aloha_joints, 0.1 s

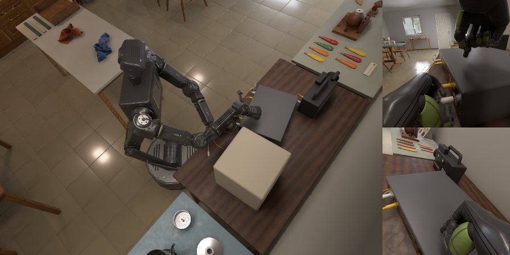R joints 62 12 -63 62 39 -58 50, 655 -17 125, -1 24 -97, 100 3 0, 0, tips 21 44 80, 17 47 124, 6 44 75, -10 41 66, -22 39 60. L joints 48 -11 -85 52 -11 -94 149, 563 -34 31, 62 -3 -78, -37 -89 -26, 8, tips 17 -30 106, 18 -64 107, 7 -43 74, -10 -40 66, -22 -40 58. Torso joints 466. Base. Camera 445 -843 1501, -12 48 -87, 99 0 -14
[0.830, -0.194, -1.492, 0.911, -0.192, -1.636, 2.605, 0.09, 0.017, -0.030, 0.106, 0.018, -0.064, 0.107, 0.007, -0.043, 0.074, -0.010, -0.040, 0.066, -0.022, -0.040, 0.058, 1.080, 0.201, -1.091, 1.081, 0.676, -1.018, 0.867, 0.00, 0.021, 0.044, 0.080, 0.017, 0.047, 0.124, 0.006, 0.044, 0.075, -0.010, 0.041, 0.066, -0.022, 0.039, 0.060, 0.466, 0.000, 0.000, 0.000]

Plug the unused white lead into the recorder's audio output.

[0.833, -0.195, -1.486, 0.905, -0.186, -1.630, 2.596, 0.01, 0.018, -0.037, 0.104, 0.019, -0.057, 0.105, 0.007, -0.043, 0.072, -0.010, -0.041, 0.064, -0.022, -0.040, 0.058, 1.080, 0.201, -1.091, 1.081, 0.676, -1.017, 0.867, 0.00, 0.021, 0.044, 0.080, 0.017, 0.048, 0.125, 0.006, 0.044, 0.075, -0.010, 0.041, 0.066, -0.022, 0.038, 0.061, 0.466, 0.000, 0.000, 0.000]
